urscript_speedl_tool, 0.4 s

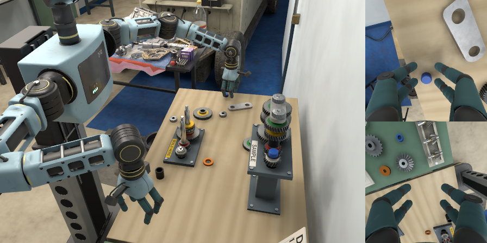R -142 662 517, 0 100 0, -84 0 54, 57, tips 19 -36 131, 19 36 131, -19 37 131, -19 -37 131. L 190 802 1293, 0 100 0, -44 0 -90, 32, tips 18 24 131, 19 -25 131, -19 -25 131, -19 25 131. Base. Camera 828, -3 60 80, 100 5 0

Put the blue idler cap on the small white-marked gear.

speedl(in_tool([0.000, 0.000, 0.000, 0.00, 0.00, 0.00]), a=5) # right
rq_move(124) # right
set_thumb([0.000, 0.000, 0.000]) # right
set_index([0.000, 0.000, 0.000]) # right
set_middle([0.000, 0.000, 0.000]) # right
set_ring([0.000, 0.000, 0.000]) # right
speedl(in_tool([0.000, 0.001, 0.008, 0.00, 0.00, 0.00]), a=5) # left
rq_move(232) # left
set_thumb([0.000, -0.019, -0.004]) # left
set_index([0.000, 0.027, -0.007]) # left
set_middle([0.000, 0.027, -0.007]) # left
set_ring([0.000, -0.027, -0.007]) # left
set_base([0.000, 0.000, 0.000])
